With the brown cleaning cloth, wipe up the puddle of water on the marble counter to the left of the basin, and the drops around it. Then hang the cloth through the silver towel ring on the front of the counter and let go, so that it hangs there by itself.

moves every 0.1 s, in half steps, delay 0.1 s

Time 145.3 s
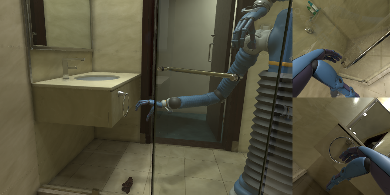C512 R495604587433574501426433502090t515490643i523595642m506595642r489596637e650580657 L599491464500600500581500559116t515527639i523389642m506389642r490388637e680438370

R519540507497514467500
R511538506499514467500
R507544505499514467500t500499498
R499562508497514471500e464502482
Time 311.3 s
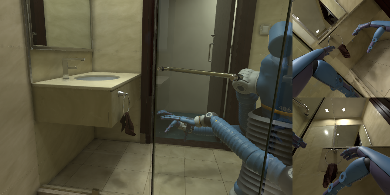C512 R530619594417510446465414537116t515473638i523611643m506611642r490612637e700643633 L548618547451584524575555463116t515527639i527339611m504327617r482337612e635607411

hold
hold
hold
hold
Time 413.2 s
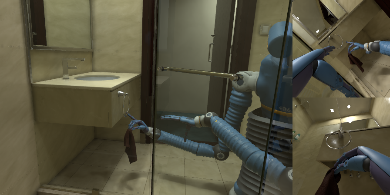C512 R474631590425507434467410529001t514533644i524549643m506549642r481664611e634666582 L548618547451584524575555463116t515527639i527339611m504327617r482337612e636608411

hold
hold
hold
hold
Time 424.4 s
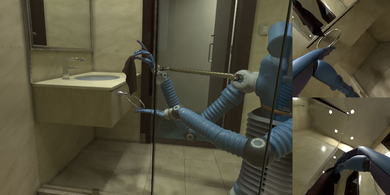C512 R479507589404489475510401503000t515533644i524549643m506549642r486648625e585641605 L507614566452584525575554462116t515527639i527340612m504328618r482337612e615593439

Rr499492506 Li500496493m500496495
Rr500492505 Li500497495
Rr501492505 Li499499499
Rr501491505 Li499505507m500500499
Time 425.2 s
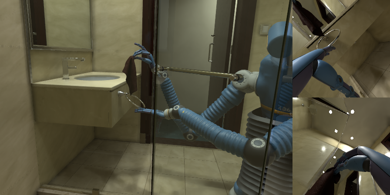C512 R479507589404489475510401503000t515533644i524549643m506549642r486628637e585641605 L507614566452584525575554462116t515527639i526342614m504326615r482337612e615593439

R504496501r500491503 Li500497497m500505505
R504510501r500491503 Li500495493
R504530501r501491503 Lm501501500
R502552498r501491502 Li501495493m501496495
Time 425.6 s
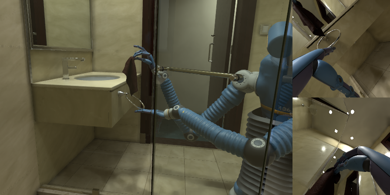C512 R479509590404489475510401503000t515533644i524549643m506549642r487616642e586641605 L507614566452584525575554462116t515527639i527341614m504332622r482337612e615593439

R502564498r501491502 Lm501493491
R502574500r501491502 Lm501492491
R502578500500498500500r500491502 Li500495493m500496496
R502580500r500491501 Li500495494m500502504
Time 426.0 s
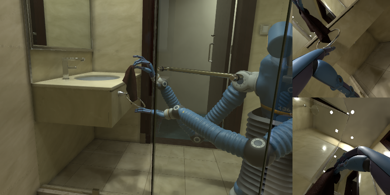C512 R479524589404489475510401503000t515533644i524549643m506549642r488605645e599647611 L507614566452584525575554462116t515527639i527340612m505324613r482337612e615593439

R502580498r500491501 Lm499505507
R502578498r501491501 Lm499507509
R502574498r501491500 Li501497496m499504505
R502562498r501491500 Li501495493m500500499
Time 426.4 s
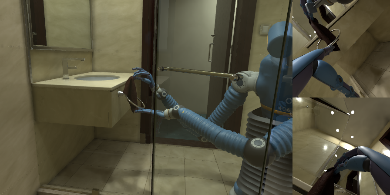C512 R479542589404490474510401503000t515533644i524549643m506549642r488593646e615649622 L507614566452584525575554462116t515527639i527336608m504330621r482337612e615593439

R502552498r500491500 Lm500497496
R502538498r500491500 Li501496493
R502526500r500492499 Li501497494
R502512500r500494499
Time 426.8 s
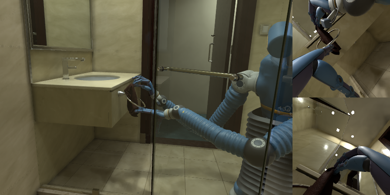C512 R480553589404489474510401503000t515533644i524549643m506549642r489581646e624649629 L507614566452584525575554462116t515527639i528332602m504328618r482337612e615593439

Rr500496499 Li500496492
Rr500496499
hold
Rr500497499
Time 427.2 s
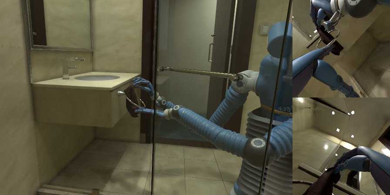C512 R480554589404490474510401503000t515533644i524549643m506549642r489575644e625649631 L507614566452584525575554462116t515527639i528332601m504328618r482337612e615593439

Rr500498499
Rr500498499 Li500497495
Rr500498499
Rr500498499 Li501498497
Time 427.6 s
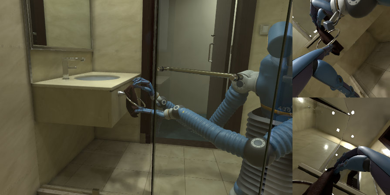C512 R480554589404490474510401503000t515534644i524549643m506549642r489573643e625649631 L507614566452584525575554462116t515527639i528331600m504328618r482337612e615593439

Rr500498499 Li501501501
Rr500498498 Li501504505
Li500508511
Rr500498498 Li499513515
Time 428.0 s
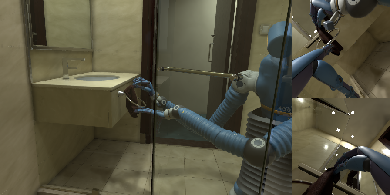C512 R480554589404490474510401503000t515534644i524549643m506549642r489570641e625649631 L507614566452584525575554462116t515527639i528333603m504328618r482337612e615593439

Rr500498498 Li498513514
R502498498501500496500r500498498 L502498500i498513513
R498506498505498485500r500497498 L500504498i498505506
R496518497509496473500 L496512499i499496497m501499499
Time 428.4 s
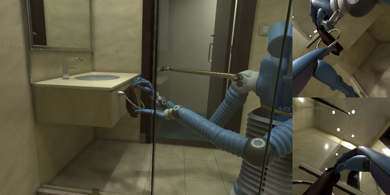C512 R479555589404492474507400502000t515533644i524549643m506549642r489567639e625649630 L506614566452584525575554462116t515527639i526349621m504328618r482337612e615593439

R496536501509496469500 L488522502502500502500i501491491m501499498
R494550501509496469500e513508492 L481530507503498505500i501492491m502499497e506524525
R491558503509496471500e514502502 L478532511503498507500i501495495m501500499e507528534
R491554503508494475500e512496514 L476528512501498506500e506526537
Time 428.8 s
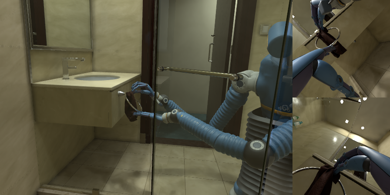C512 R478566589406516471485401495000t515533644i524549643m506549642r489565638e627651627 L503621567450583525574556463116t515527639i527341613m505328617r482337612e616596441

R491548503507494483500e513488529 L476526510501498504500i500499499m499501502e506524537
R494536501504496488500e513486533 L477522506501498504500m499501503e505520531
R498518500e508490524 L485516504m499499500e504516523
Re502496511 L494516501e504514515
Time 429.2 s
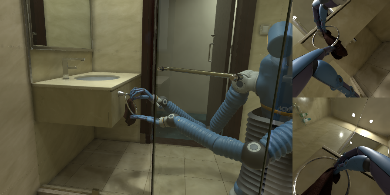C512 R476577590409528469474404491000t515533644i524549643m506549642r489565638e629649631 L497627569447581526573559464116t515527639i527339611m504328618r482337612e617601448

L500516498m500498497e507514509
L509516495m500495493e510516504
L526508490e514516488
L545502483m500494493e517518470
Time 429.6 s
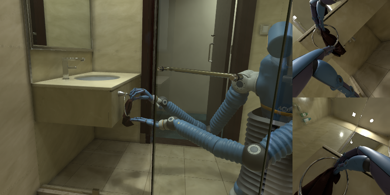C512 R476577590409528469474404491000t515533644i524549643m506549642r489565638e629649632 L498631568447581526573559464116t515527639i527339611m504329619r482337612e618603449

L565496476500500498500
L576492468499500496500
L583480465m500498498
L587472466498500498500e527508438
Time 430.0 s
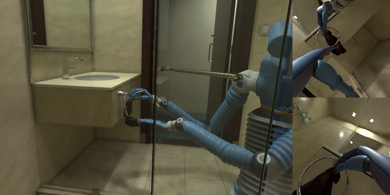C512 R476577590409528469474404491000t515533644i524549643m506549642r489565638e630649632 L512630563448582525574558464116t515527639i527339611m504325615r482337612e623608439

L587470466e525502437
L585466463498500498500m500502503
L585468463499500496500m500503503
L583468465e525500447
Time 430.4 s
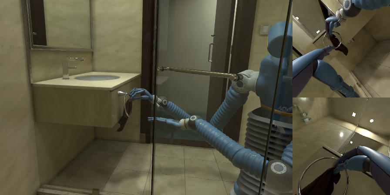C512 R476577590409528469474404491000t515533644i524549643m506549642r489565638e630649632 L533623554449583524574556464116t515527639i527339611m504326616r482337612e631610422

L574472470m500502501
L561476474498502498500
L548480480
L535484486
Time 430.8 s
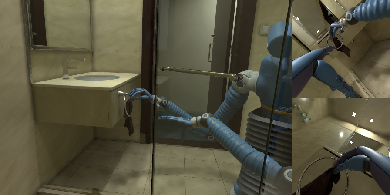C512 R476577590409528469474404491000t515533644i524549643m506549642r489565638e630649632 L545619548450583524575555463116t515527639i527339611m504328617r482337612e635610415

L517492493
L507496497
L502494500
Le494494501
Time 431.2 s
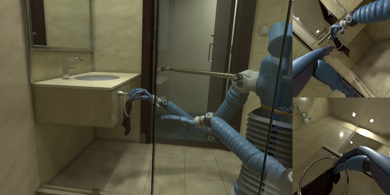C512 R476577590409528469474404491000t515533644i524549643m506549642r489565638e630649632 L548618547451584524575555463116t515527639i527339611m504328617r482337612e637611412

hold
hold
hold
hold
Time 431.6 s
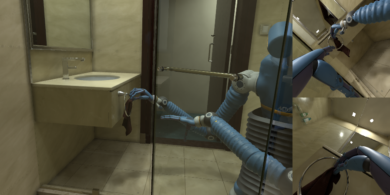C512 R476577590409528469474404491000t515533644i524549643m506549642r489565638e629649632 L548618547451584524575555463116t515527639i527339611m504328617r482337612e636610412

hold
hold
hold
hold
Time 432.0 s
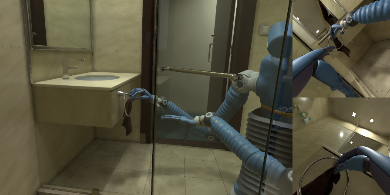C512 R476577590409528469474404491000t515533644i524549643m506549642r489565638e630649632 L548618547451584524575555463116t515527639i527339611m504328617r482337612e636610412

hold
hold
hold
hold
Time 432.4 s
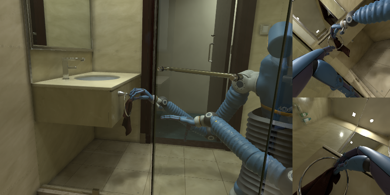C512 R476577590409528469474404491000t515533644i524549643m506549642r489565638e630649632 L548618547451584524575555463116t515527639i527339611m504328617r482337612e636610412

hold
hold
hold
hold
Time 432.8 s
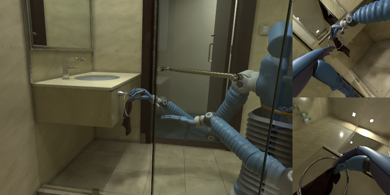C512 R476577590409528469474404491000t515533644i524549643m506549642r489565638e630649632 L548618547451584524575555463116t515527639i527339611m504328617r482337612e636610412

hold
hold
hold
hold
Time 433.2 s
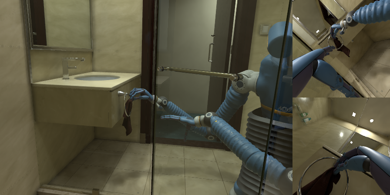C512 R476577590409528469474404491000t515533644i524549643m506549642r489565638e630649632 L548618547451584524575555463116t515527639i527339611m504328617r482337612e636610412

hold
hold
R504502499496502501500
R506510499492506501500
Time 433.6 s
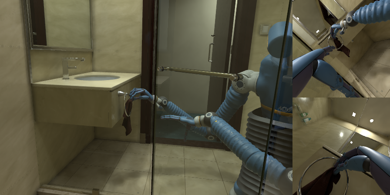C512 R476577590409528469474404491000t515533644i524549643m506549642r489565638e630649632 L548618547451584524575555463116t515527639i527339611m504328617r482337612e636610412

R511520498488510502500
R513526496485512504500
R515532496483514503500
R517534497479516503500
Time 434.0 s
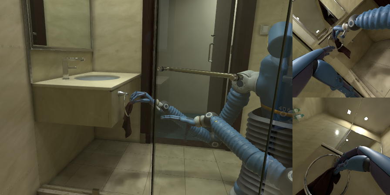C512 R478583589407524473475403502000t515533644i524549643m506549642r489565638e633657617 L548618547451584524575555463116t515527639i527339611m504328617r482337612e636610412

R519534497478510500500
R519534497476504500500
R520534501474502500500
R520536501474500498500
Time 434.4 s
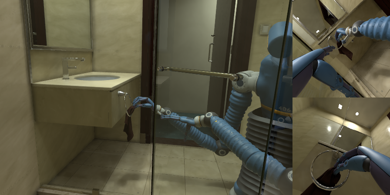C512 R481591589405519476476405520000t514533644i524549643m506549642r489565638e640665596 L548618547451584524575555463116t515527639i527339611m504328617r482337612e636610412

R520534501474498498500
R516534501472498499500
R510534502472496499500
R502534502472494497500
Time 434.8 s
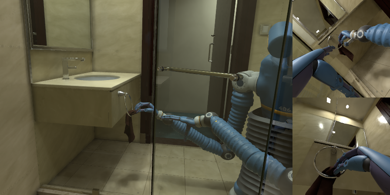C512 R485599589405514471475412539000t514533644i524548643m506549642r489565638e647667587 L548618547451584524575555463116t515527639i527339611m504328617r482337612e636610412

R495536503470492495500
R491534503470490495500
R487532504470490495500
R483530503470488495500
